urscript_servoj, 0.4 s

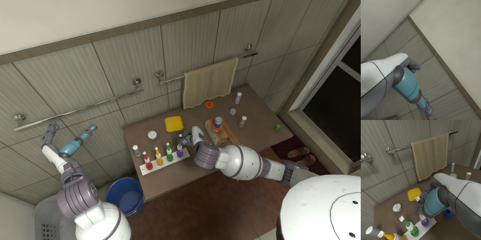R joints 46 22 -51 123 -10 -96 116, 650 13 203, 49 44 -75, 64 -77 -4, 0, tips 21 44 153, 25 70 155, 9 55 79. L joints 35 20 23 132 24 -68 88, 681 407 524, 85 -52 -10, -52 -86 4, 119, tips 21 13 152, 30 -130 154, 6 -130 154. Torso joints 506. Base. Camera 176 224 1106, 53 -23 -82, -42 -91 -2
servoj([0.8057, 0.3883, -0.8923, 2.1478, -0.1694, -1.6751, 2.0259]) # right
rq_move(255) # right
set_thumb([0.021, 0.044, 0.153]) # right
set_index([0.025, 0.070, 0.155]) # right
set_middle([0.009, 0.055, 0.079]) # right
servoj([0.6106, 0.3421, 0.3982, 2.3125, 0.4230, -1.1933, 1.5432]) # left
rq_move(0) # left
set_thumb([0.021, 0.013, 0.152]) # left
set_index([0.030, -0.130, 0.154]) # left
set_middle([0.006, -0.130, 0.154]) # left
set_torso([0.506])
set_base([0.000, 0.000, 0.0000])

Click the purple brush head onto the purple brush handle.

servoj([0.8008, 0.3787, -0.9041, 2.1200, -0.1840, -1.6499, 2.0380]) # right
set_thumb([0.023, 0.056, 0.149]) # right
set_index([0.026, 0.059, 0.151]) # right
set_middle([0.009, 0.054, 0.080]) # right
servoj([0.6100, 0.3424, 0.3991, 2.3118, 0.4252, -1.1921, 1.5425]) # left
